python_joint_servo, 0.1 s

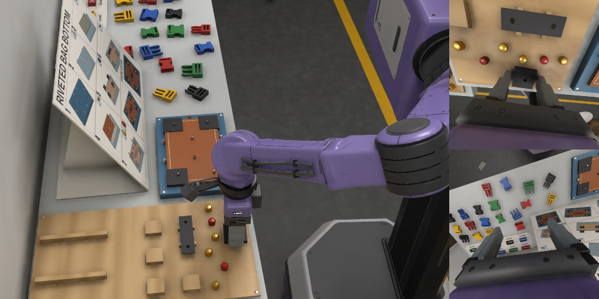R joints 141 12 12 71 7 -86 32, 598 -265 1104, 0 0 -100, 0 100 0, 94. L joints 123 57 33 113 78 67 27, 451 295 875, 1 -1 -100, 0 -100 1, 54. Torso joints 770. Base. Camera 510 1043 1848, -3 -70 -71, -100 4 1
right.servo_j([2.459, 0.208, 0.209, 1.242, 0.127, -1.494, 0.566])
right.gripper.move(0.094)
left.servo_j([2.144, 0.988, 0.584, 1.970, 1.366, 1.174, 0.478])
left.gripper.move(0.054)
torso.move(0.770)
base.move(0.000, 0.000, 0.000)

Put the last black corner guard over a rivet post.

left.servo_j([2.138, 0.988, 0.582, 1.967, 1.364, 1.170, 0.477])
